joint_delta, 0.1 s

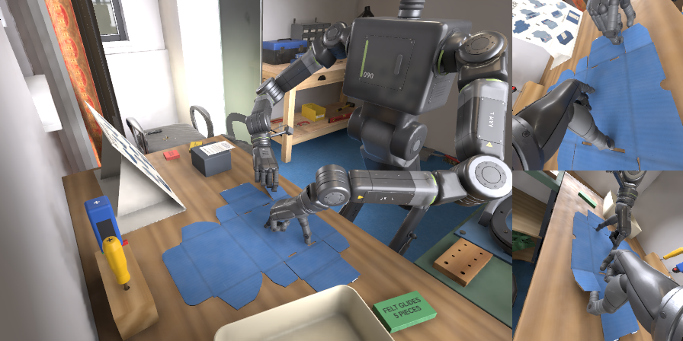R joints 33 42 -56 102 68 -44 -26, 414 -89 25, 7 15 -99, 40 90 17, 29, tips 15 16 107, 16 78 107, 6 44 74, -10 40 66, -21 39 60. L joints 43 29 -55 81 67 -57 -31, 495 86 12, 1 1 -100, -42 91 0, 75, tips 14 15 121, 15 -107 123, 6 -43 75, -10 -40 66, -21 -39 59. Torso joints 370. Base. Camera 897 515 553, -50 -70 -51, -82 58 0

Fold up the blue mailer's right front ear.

R498498498498497502502499t503500499i500500500m500500499r500500500l500500500 L489497499491502512493485t505493502i501496498m500500500r500500500l500500500 B500500500
